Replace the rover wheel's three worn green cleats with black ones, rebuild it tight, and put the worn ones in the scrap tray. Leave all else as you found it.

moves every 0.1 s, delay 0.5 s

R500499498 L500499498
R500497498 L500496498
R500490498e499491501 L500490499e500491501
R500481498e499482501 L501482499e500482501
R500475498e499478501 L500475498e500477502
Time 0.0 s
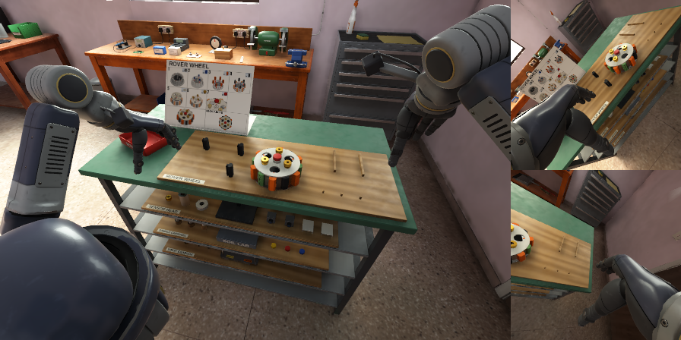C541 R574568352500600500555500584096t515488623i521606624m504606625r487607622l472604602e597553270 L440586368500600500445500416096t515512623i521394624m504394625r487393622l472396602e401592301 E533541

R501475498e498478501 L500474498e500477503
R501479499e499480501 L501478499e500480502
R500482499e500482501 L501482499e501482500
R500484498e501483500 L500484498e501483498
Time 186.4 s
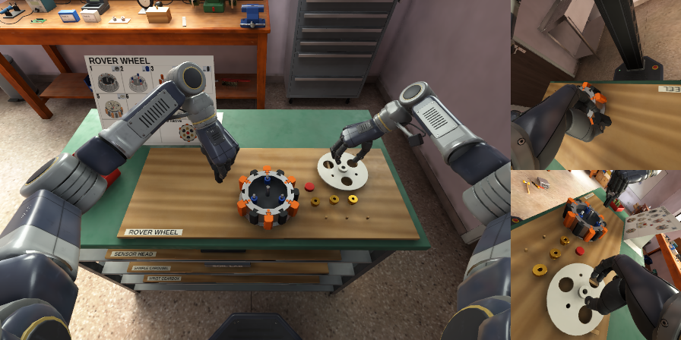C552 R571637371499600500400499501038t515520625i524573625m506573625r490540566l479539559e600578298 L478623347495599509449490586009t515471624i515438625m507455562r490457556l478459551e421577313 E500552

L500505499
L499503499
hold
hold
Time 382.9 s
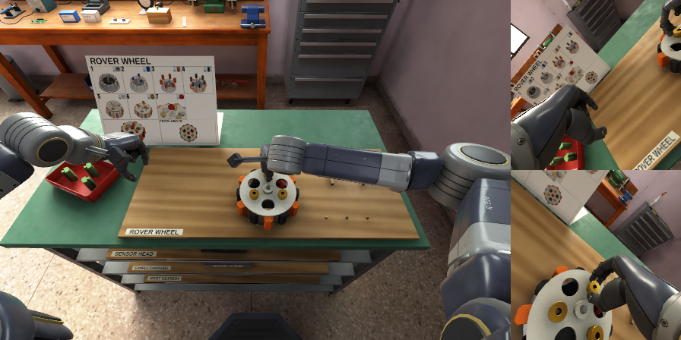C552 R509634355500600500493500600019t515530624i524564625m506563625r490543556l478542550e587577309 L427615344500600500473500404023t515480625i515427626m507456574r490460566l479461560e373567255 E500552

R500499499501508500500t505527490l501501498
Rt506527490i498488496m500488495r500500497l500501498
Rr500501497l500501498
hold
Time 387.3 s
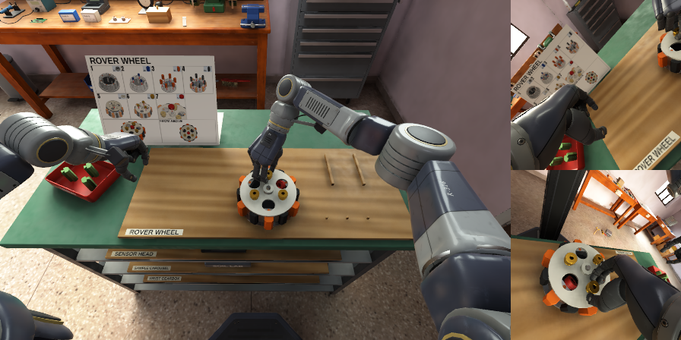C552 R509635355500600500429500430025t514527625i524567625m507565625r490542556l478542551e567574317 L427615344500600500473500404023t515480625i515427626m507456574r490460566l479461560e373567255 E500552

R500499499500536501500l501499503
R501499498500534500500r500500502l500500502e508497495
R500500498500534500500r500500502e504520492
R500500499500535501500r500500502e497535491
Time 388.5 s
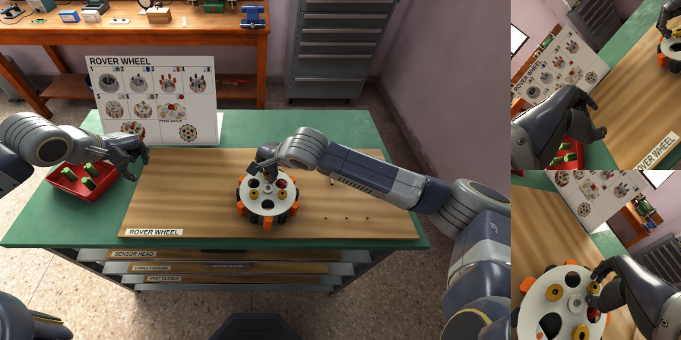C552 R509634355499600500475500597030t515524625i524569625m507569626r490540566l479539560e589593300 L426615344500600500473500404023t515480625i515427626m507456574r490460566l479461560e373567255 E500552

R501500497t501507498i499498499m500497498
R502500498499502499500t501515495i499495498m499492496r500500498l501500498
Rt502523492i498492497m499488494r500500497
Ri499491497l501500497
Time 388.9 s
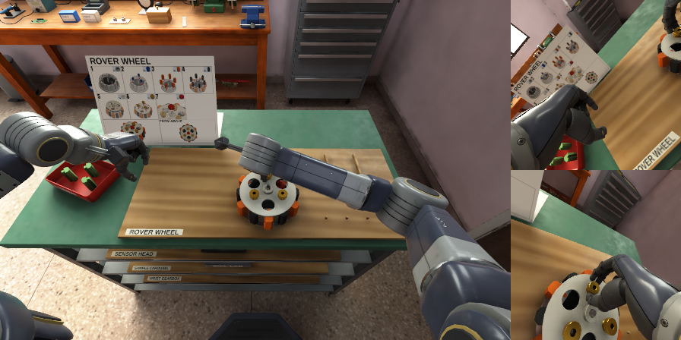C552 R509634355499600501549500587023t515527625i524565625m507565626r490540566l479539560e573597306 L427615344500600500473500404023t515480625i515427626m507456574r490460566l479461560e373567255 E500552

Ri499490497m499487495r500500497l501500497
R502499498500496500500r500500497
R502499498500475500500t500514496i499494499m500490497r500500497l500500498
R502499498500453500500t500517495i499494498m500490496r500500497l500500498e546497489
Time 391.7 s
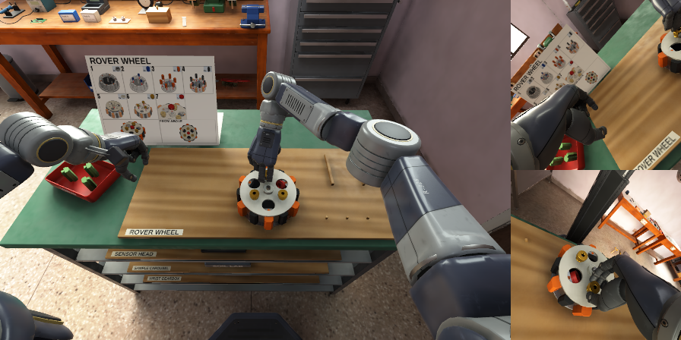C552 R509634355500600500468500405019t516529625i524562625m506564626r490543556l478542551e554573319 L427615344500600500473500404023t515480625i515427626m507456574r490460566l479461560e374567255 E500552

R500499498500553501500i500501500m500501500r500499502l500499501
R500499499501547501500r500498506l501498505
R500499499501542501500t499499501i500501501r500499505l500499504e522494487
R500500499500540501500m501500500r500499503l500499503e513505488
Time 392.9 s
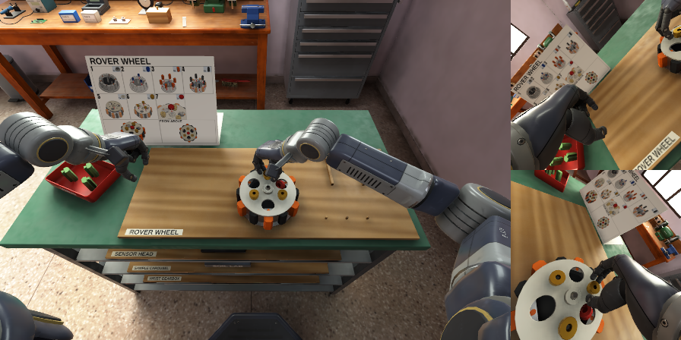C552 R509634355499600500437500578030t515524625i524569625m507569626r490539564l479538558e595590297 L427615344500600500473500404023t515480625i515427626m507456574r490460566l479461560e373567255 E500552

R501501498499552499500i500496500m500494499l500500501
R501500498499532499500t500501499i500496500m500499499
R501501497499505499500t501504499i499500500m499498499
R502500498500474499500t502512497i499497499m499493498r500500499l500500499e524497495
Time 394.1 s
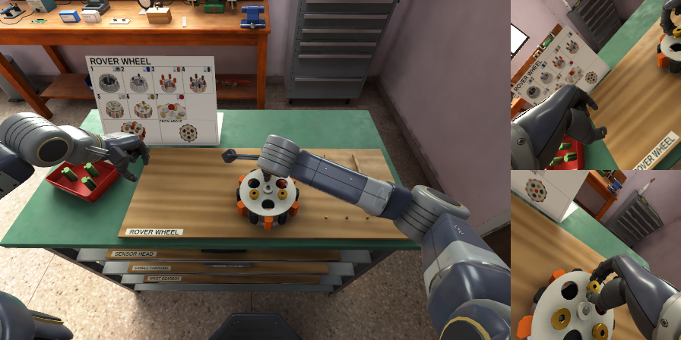C552 R509634355500600500496500600018t517531624i524563625m506564625r490540563l479539557e580598302 L427615344500600500473500404023t515480625i515427626m507456574r490460566l479461560e373567255 E500552

R501499500499458501500
R500500500499458500500
R500500499500456500500t498522492r499501499l500501499
R500500499500451500500e469489524
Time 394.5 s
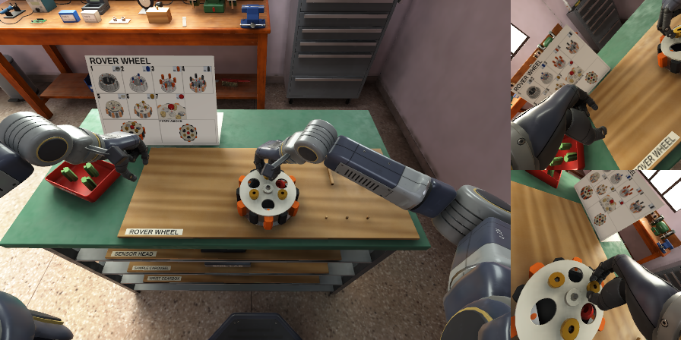C552 R509634355500600500429500571017t516531624i524563625m506564625r491540560l479539554e594592297 L427615344500600500473500404023t515480625i515427626m507456574r490460566l479461560e373567255 E500552

R500500499500446500500
R500500499500443500500r500501499l500501499
R499500499500441500500e437476529
R499500499499441500500
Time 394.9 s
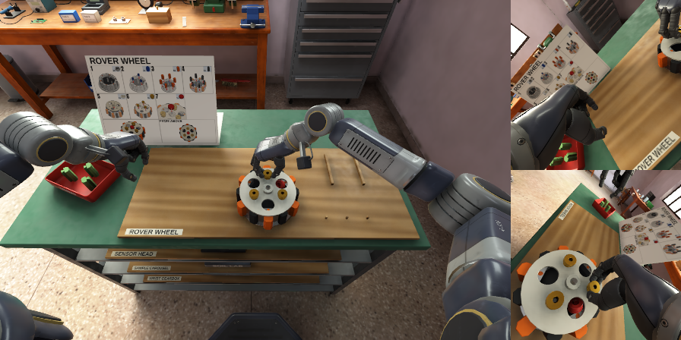C552 R509634355500600500401500514017t516531624i524563625m506564626r491540558l479540552e592588301 L427615344500600500473500404023t515480625i515427626m507456574r490460566l479461560e373567255 E500552

R499499498499447499500t498516495i499495498m500491497
R499499498500470499500t499505499i500498500m500497499
R499499498500498499500t500499500i500501500m500501500
R500500497500527499500t499498500i500502500m500503500e531507496
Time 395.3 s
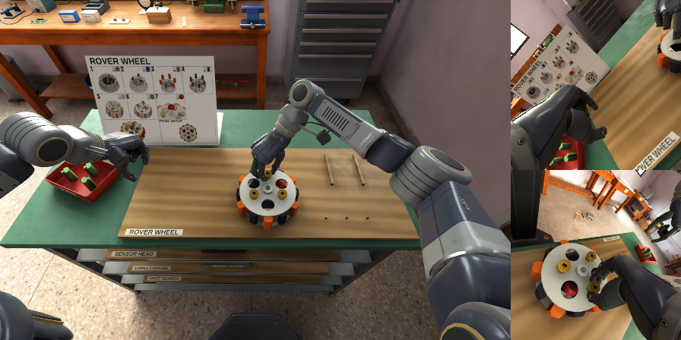C552 R509634355500600500422500437017t515531624i524563625m506564626r490541557l478542551e576582312 L427615344500600500473500404023t515480625i515427626m507456574r490460566l479461560e373567255 E500552

R501501498501549499500t499497500i499503500m500504500
R502500498500557500500t499497500i500504500m500504500
R502499498500558501500i500502500e560523474
R501498498500558500500t501499499
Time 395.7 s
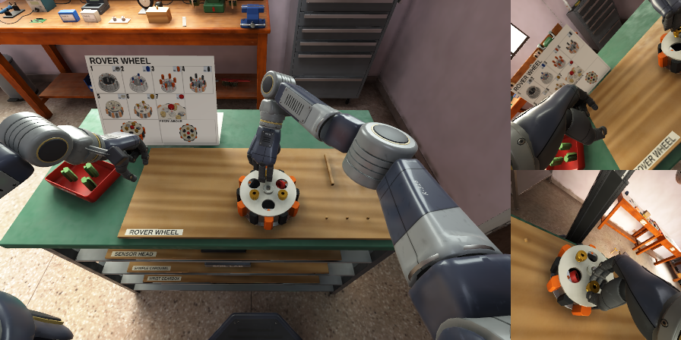C552 R509634355500600499470499405019t517530625i524563625m507565626r490542556l478542551e553574318 L427615344500600500473500404023t515480625i515427626m507456574r490460566l479461560e374567255 E500552

R501499498500556500500t500499500r500500503l500500502
R500499499501551501500t500499500i500501500r500499504l501498505e533509475
R500499499501547501500r500497505l500499503e523506481
R500500498500545501500r500499506l501498505e508522481
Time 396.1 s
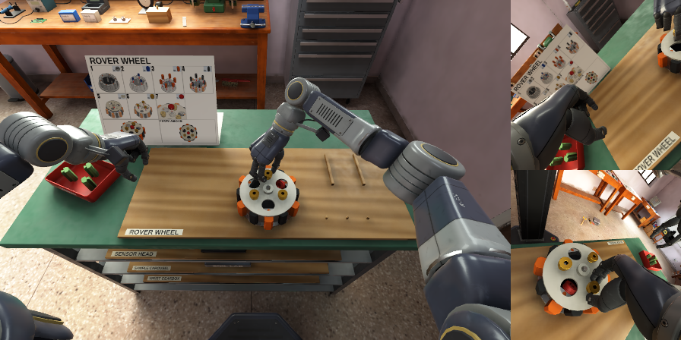C552 R509634355500600500415500447027t515526625i524567625m507569626r490542556l478542551e573581313 L427615344500600500473500404023t515480625i515427626m507456574r490460566l479461560e373567255 E500552

R500500499500544500500e496531483
R501499500500545500500r500501503
R500499499500547500500r500500502l500500502
R500500499500549499500
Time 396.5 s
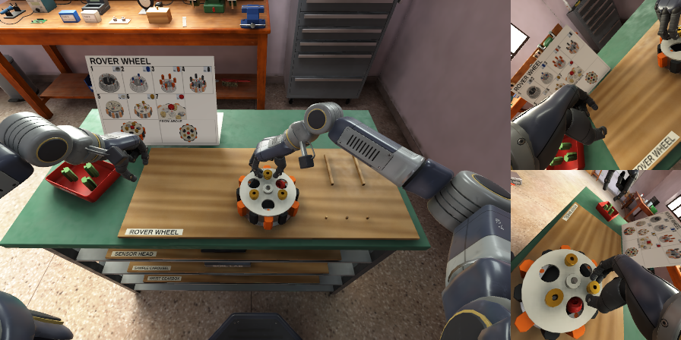C552 R509634355500600500406500534029t515524625i524568625m507569626r490540560l478540555e594588300 L427615344500600500473500404023t515480625i515427626m507456574r490460566l479461560e373567255 E500552

R501500500500552499500r500500501
R501500500500556499500e457507519
R501500499500558499500t500506500i500496501m500494500
R501500499500559498500e444498520
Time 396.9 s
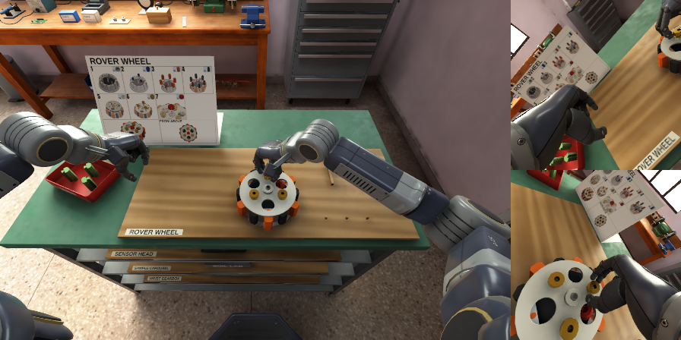C552 R509634355499600500441500581030t515524625i524568625m507569626r490540565l479539558e592597295 L427615344500600500473500404023t515480625i515427626m507456574r490460566l479461560e373567255 E500552

R501500498500546498500t500506500i500495500m500494500
R501499498500522498500t500502499i500498499m500499499
Rt502510497i499495498m499495497r500500499l500500499
Rt503518494i499492497m499491496r500500497l500500497
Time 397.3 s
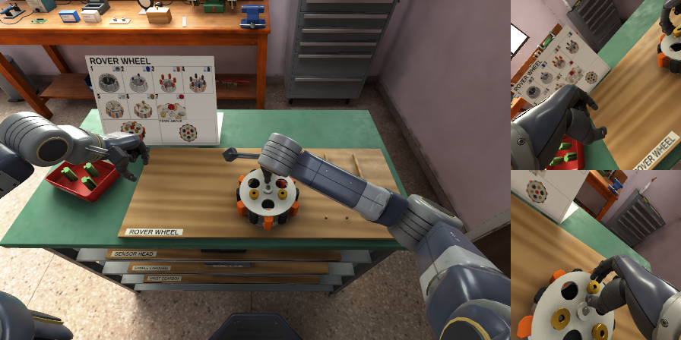C552 R509634355498600500518500598029t515524625i524568625m507569626r490540566l479540559e579602299 L427615344500600500473500404023t515480625i515427626m507456574r490460566l479461560e373567255 E500552

Rt504523492i498489497m499489496l501500497
Rt503515495i499493498m500494498r500500497
Rr500500497l501501498
R501499499l500500498
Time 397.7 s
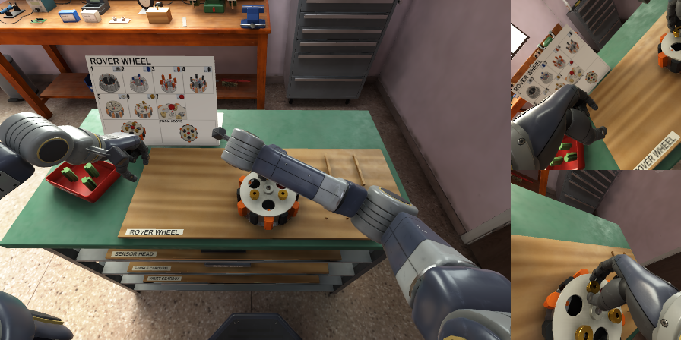C552 R509634355500600501565499576021t514528625i524564625m507565626r490540566l479540559e562602304 L427615344500600500473500404023t515480625i515427626m507456574r490460566l479461560e374567255 E500552

Rt502515496r500500497l500500498
Rr500500497l500500498
R501500500
Rr500501498l500501498
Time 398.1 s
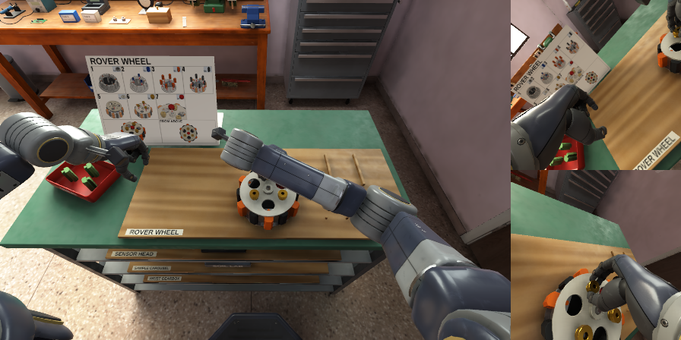C552 R509634355501600501565499576018t515530624i524564625m506563625r490540562l479540556e562602305 L427615344500600500473500404023t515480625i515427626m507456574r490460566l479461560e374567255 E500552

hold
Rr500501498l500501498
R501499499500496501500r499501499
R501499500500476501500t503518495i498492498m500494498r499501499l500501499
R501500500500453500500t502515495i499493498m500495498r499501499e544501488
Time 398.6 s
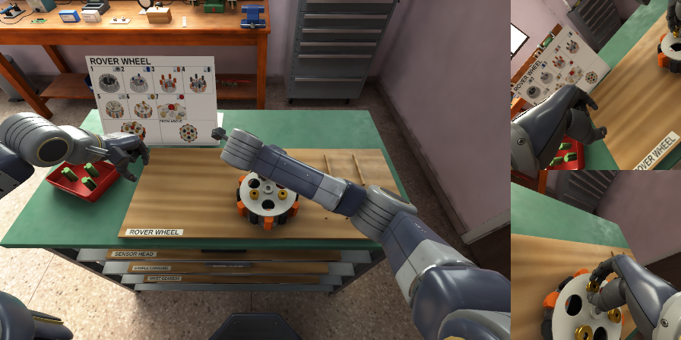C552 R509634355501600501565499576018t515530624i524564625m506563625r490540559l479540553e562602305 L427615344500600500473500404023t515480625i515427626m507456574r490460566l479461560e373567255 E500552

R501500499500443500500t503518495i499492498m500494498r500502499
R501500499500442500500t503520493i499491497m500493497e550495482
R500500499500444501500t502522492i498490497m500492497
R500500499500447501500
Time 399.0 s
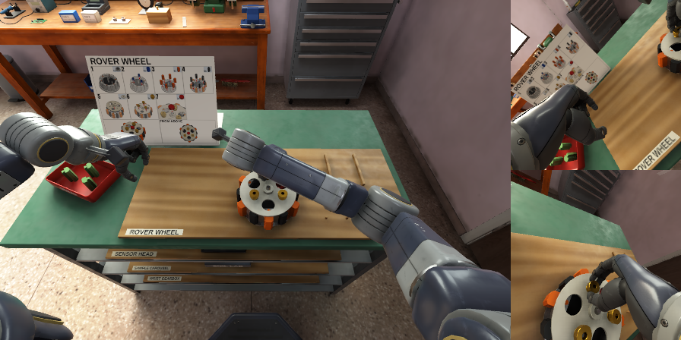C552 R509634355500600500559500581018t515530624i524564625m506563625r490541557l478541551e563602305 L427615344500600500473500404023t515480625i515427626m506456574r490460566l479461560e374567255 E500552

R500500499500450501500e525483495
R500499499500454501500
R500499499500456501500
R500500499500456501500
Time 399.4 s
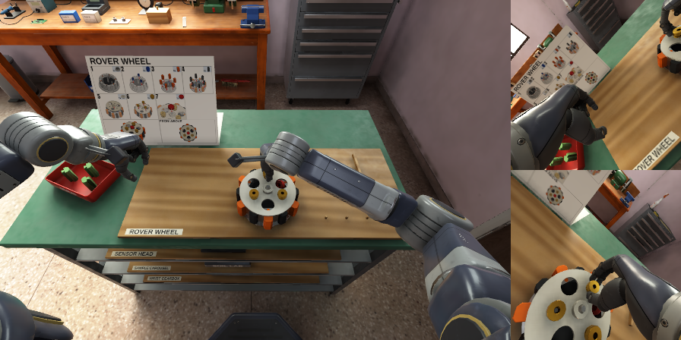C552 R509634355501600500480500598018t516530624i524564625m506562625r490543556l478542551e582601298 L426615344500600500473500404023t515480625i515427626m506456574r490460566l479461560e373567256 E500552

R500500498500455500500
R500500498500453500500
R500500498500448500500
R500500498500444500500e458478531
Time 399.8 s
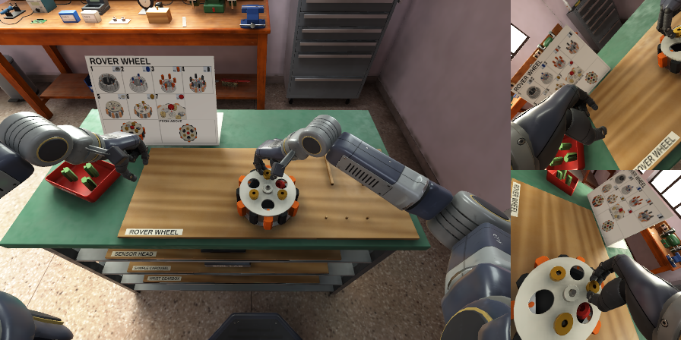C552 R509634355500600500419500559018t516530624i523564625m506562625r490543556l478542551e593595296 L426615344500600500473500404023t515480625i515427626m507456574r490460566l479461560e373567255 E500552

R500500498500442500500
R500500498500441500500
R501500498500441500500
R501499498500451500500t500513496i499493498m500495498
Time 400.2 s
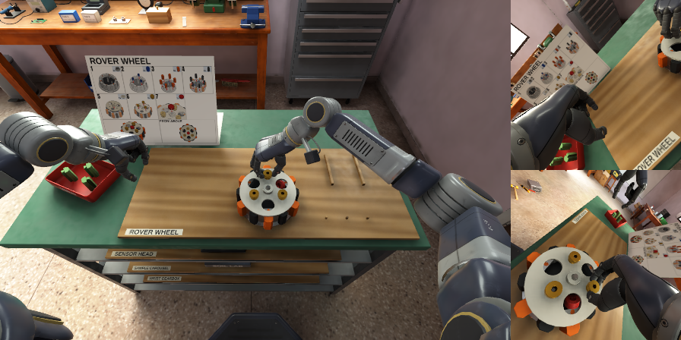C552 R509634355500600500400500493018t516531624i523564625m507563625r490543556l478542551e588590302 L427615344500600500473500404023t515480625i515427626m507456574r490460566l479461560e373567255 E500552

Rt500502500i500499500m500499500
R501499498501505499500t500499500i500501500m500501500e505499500
R502500498501532499500t499498500i500503500m500503500
R503501498500550499500t499498500i500504500m500504500e557521487
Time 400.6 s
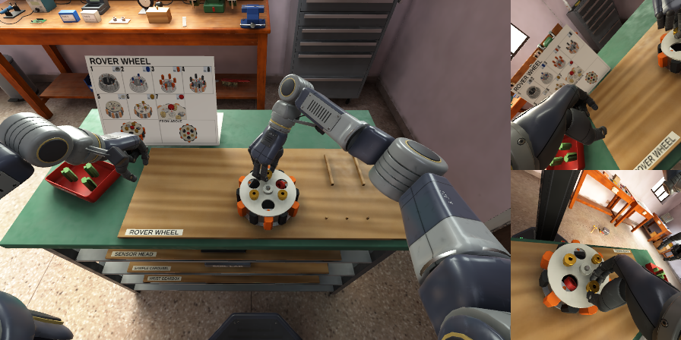C552 R509634355500600500442499418018t516530624i523564625m507562625r490543556l478542551e566580315 L427615344500600500473500404023t515480625i515427626m507456574r490460566l479461560e373567255 E500552

R503500499500557500500m500504500
R502499499501558500500e557525472
R501499499501557500500
R500499499501555501500t500499500m500501500r500499502l500499501e540518470
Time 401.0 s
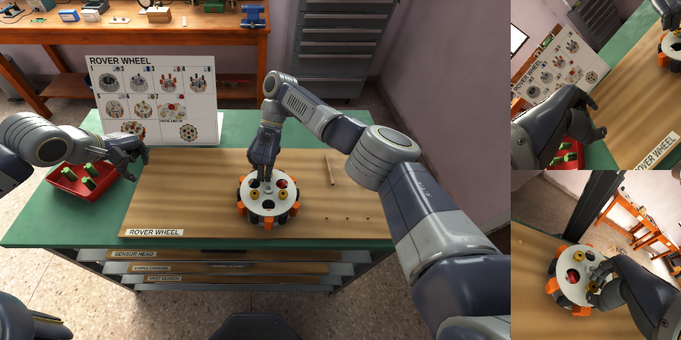C552 R509634355500600500459500409022t516527624i523565625m507563625r490543556l478542551e554575318 L427615344500600500473500404023t515480625i515427626m506456574r490460566l479461560e374567255 E500552

R500499499501551501500m500501500r500498506l501498505
R500499499501547501500r500498505l500498504e517519477
R500500499500546501500t500499500m500501500r500497504l501498506
R500499499500545501500r500498503
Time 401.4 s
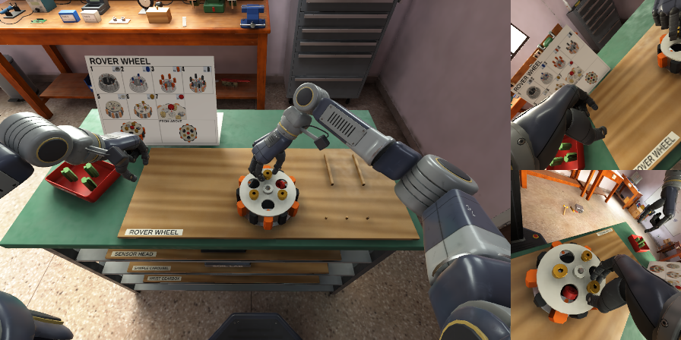C552 R509634355501600500405501470027t515526624i524568625m507567625r490543556l478542551e579586309 L427615344500600500473500404023t515480625i515427626m507456574r490460566l479461560e373567255 E500552

R501499499501545500500r500499503l501500504
R500499499500547500500l500500502
R500499499500549500500r500500502
R500500500500553499500r500501501
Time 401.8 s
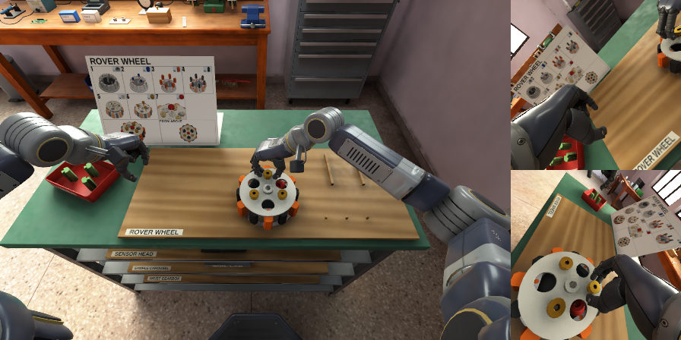C552 R509634355500600500410500544028t515525624i524569625m507568625r490541561l478540555e592593298 L427615344500600500473500404023t515480625i515427626m507456574r490460566l479461560e373567255 E500552

R500500500500556499500t500503500i500497500m500498500r500501502
R501500499500557499500t500505500i500495500m500496500r500501501e449501521
R501500498500556499500t500505500i500495500
R501500498500540499500t500499500i500495500m500496500
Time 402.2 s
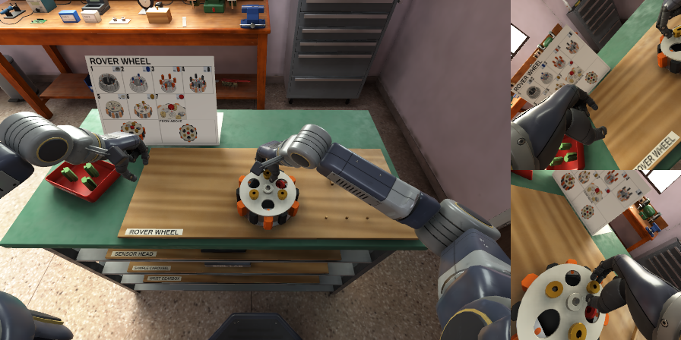C552 R509634355499600500460500592029t515525624i524569625m507569625r490539564l479539559e590599295 L427615344500600500473500404023t515480625i515427626m507456574r490460566l479461560e373567255 E500552

R501500498500517499500t501500500m500496501
R502500499499486499500t501504499i500498499m500499500e512498499
R502500499499458499500t501511497i499496498m499497498r500500498l500500498
R501500498500444500500t501515496i499494498m499496497r500500497l501500497e550499484
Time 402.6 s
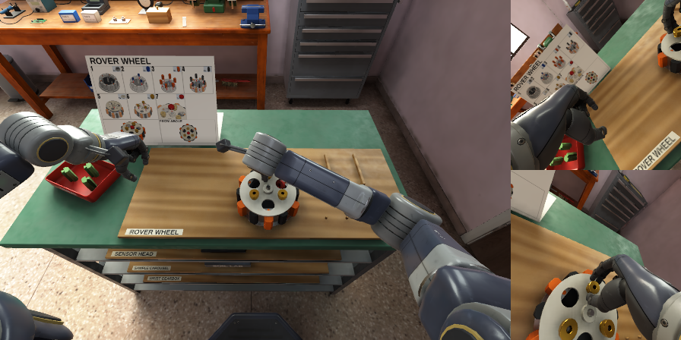C552 R509634355499600501542500591024t514527625i524565626m507566625r490540566l479539559e572603301 L427615344500600500473500404023t515480625i515427626m507456574r490460566l479461560e373567255 E500552

R501499498500441500500t500517495i499493498m500495497r500500497
R502499499500444500500t500518495i499491498m500494498r500500497l501501497e544492483
R502499499500447500500t500519494i498489497m500492497r500500497
R502499499500449501500t500521493i498489496m499491496r500500497l500501498
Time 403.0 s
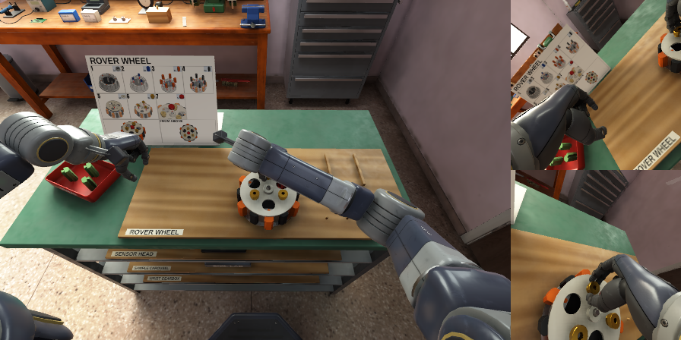C552 R509634355500600500547500588021t516527625i524563625m507564625r490540566l479539559e565603303 L427615344500600500473500404023t515480625i515427626m507456574r490460566l479461560e374567255 E500552

R501499500500452501500r500500497l500500498
R502499500500454501500l500500498
R502499500500455501500m500491497r500501497l500501498
R501499501500455501500
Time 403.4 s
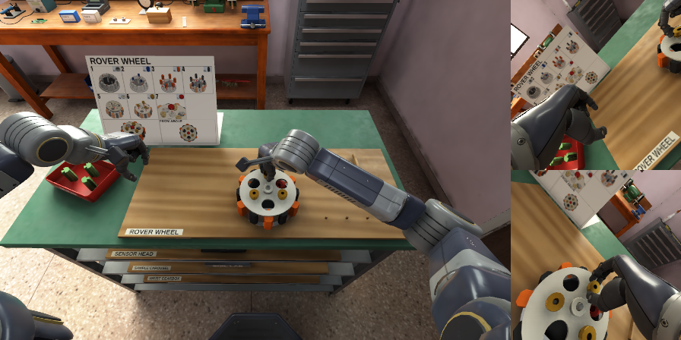C552 R509634355500600500464500593018t516530624i524563625m506564625r490540562l479539556e585602296 L427615344500600500473500404023t515480625i515427626m507456574r490460566l479461560e373567255 E500552

R501499501500453501500
R501499501500448501500r499501499l500501499e470482528
R500499500500444500500
R500499500500442500500
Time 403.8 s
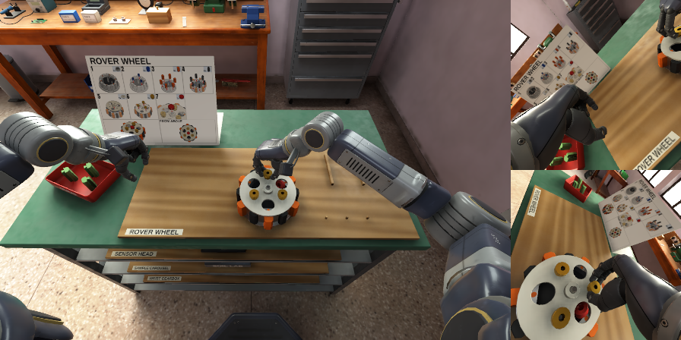C552 R509634355500600500411501547018t515530624i524562625m505564624r490540559l479540553e593595296 L427615344500600500473500404023t515480625i515427626m507456574r490460566l479461560e373567255 E500552

R500499500500441501500t500520493r500501499l500500499
R499499500499441501500e432468522
R499499499499449500500t500513496i499493498m500494498
R499498499500473500500t500503500i500498500m500499500l500500501
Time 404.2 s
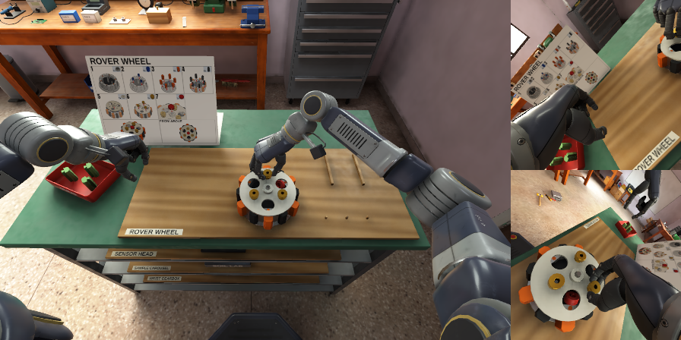C552 R509634355500600500403500474018t515530624i524562625m506564625r490541557l478541552e584589305 L427615344500600500473500404023t515480625i515427626m507456574r490460566l479461560e373567255 E500552

R499498498500501500500t500499500i500501500m500501500r500499501l500500501
R500499498500530500500t500498500i500502500m500502500
R500500498500549500500t500497500i500503500m500503500e555522487
R501499498500557500500i500503500m500503500
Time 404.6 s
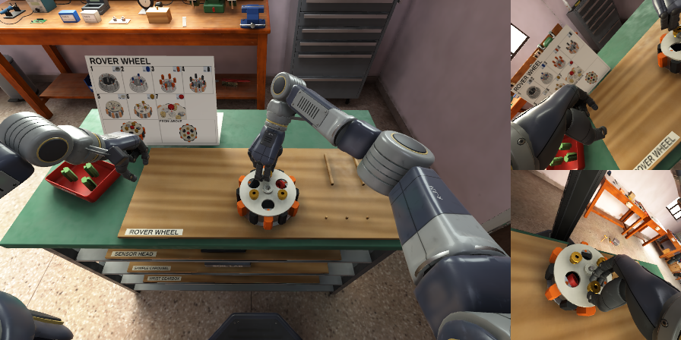C552 R509634355500600500458500409018t515530624i524562625m506564625r490542556l478542551e560578317 L427615344500600500473500404023t515480625i515427626m507456574r490460566l479461560e373567255 E500552

R501498498500558501500t500498500e557526472
R500498499501557501500i500502500r500500501l501500501
R500499499500555501500r500500503l500500503e540519470
R500499498500552501500t500499500r500499503l501498505
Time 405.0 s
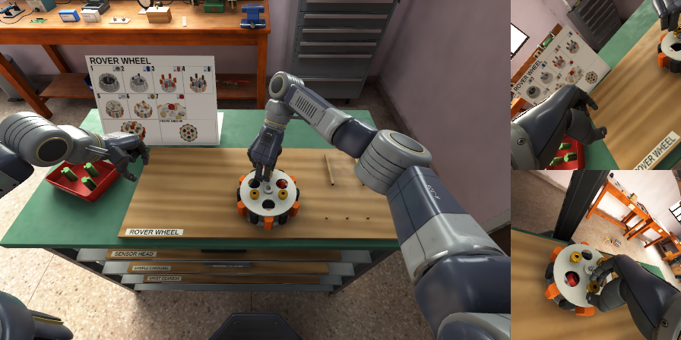C552 R509634355501600500443500418022t516528624i524565625m506566625r490541557l478542552e559577317 L427615344500600500473500404023t515480625i515427626m506456574r490460566l479461560e374567255 E500552

R500499498500548501500i500501500m500501500r500499507l500499503e516520476
R499499499501546501500r500499505l501498504
R500500499501545500500r500500504
R500500499500545500500r500500502l501499503
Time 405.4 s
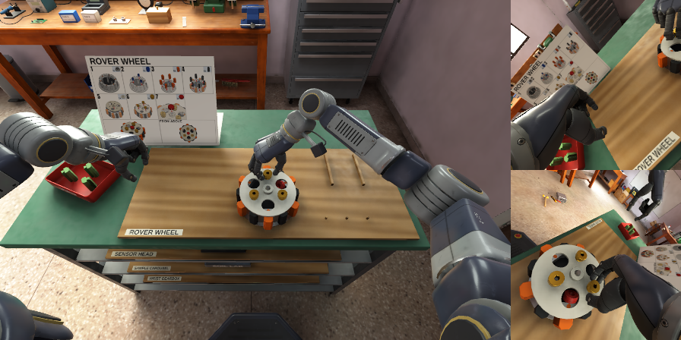C552 R509634355501600500400501490027t516526624i524568625m506568625r490541558l478542552e583588306 L426615344500600500473500404023t515480625i515427626m507456574r490460566l479461560e373567255 E500552

R500500499500547500500
R500500499500550500500r500500501
R501500499500553499500
R501500499499556499500t500501500i500498500m500499500e455506519
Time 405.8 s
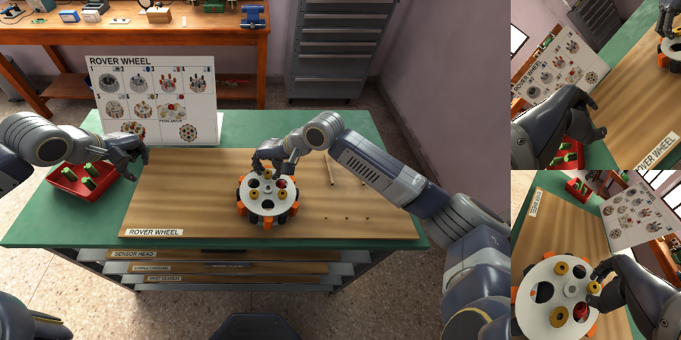C552 R509634355500600500419500559029t515525624i524569625m506569625r490540564l478540557e592596296 L427615344500600500473500404023t515480625i515427626m507456574r490460566l479461560e373567255 E500552

R501500500500558499500t500504500i500495500m500496500
R501500499500558499500e445497520
R500501497499541499500t499500500i500495500m500496500
R500500498499517498500t500498500i500496500m500496500
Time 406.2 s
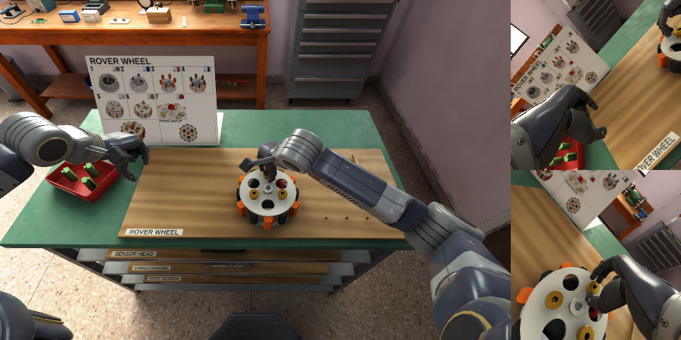C552 R509634355499600500480499598029t515525624i524569625m506569625r490540566l479539559e586602295 L427615344500600500473500404023t515480625i515427626m507456574r490460566l479461560e373567255 E500552

Rt500505499i499498499m500498499
Rt501514497i499494498m500495498r500500497l500500498
R501500497500500500500t502522493i498491496m500491496
Rt502521493i498489496r500500497l501500497
